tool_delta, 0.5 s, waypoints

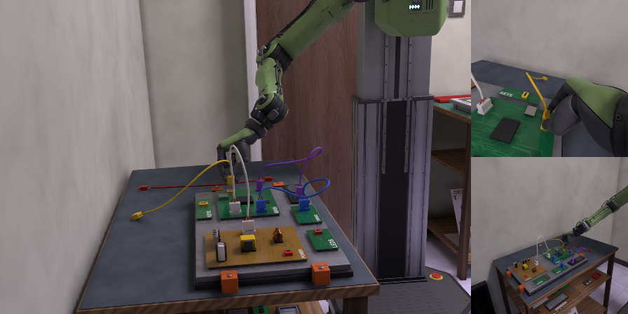R -35 415 1284, -9 91 -40, -100 -9 2, 5, tips 14 32 124, 16 59 125, 7 45 62, -10 43 56. Base. Camera 1271, -1 27 96, 100 5 0

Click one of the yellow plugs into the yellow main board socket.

R499500508502503500495t503521493i504477491r500500500
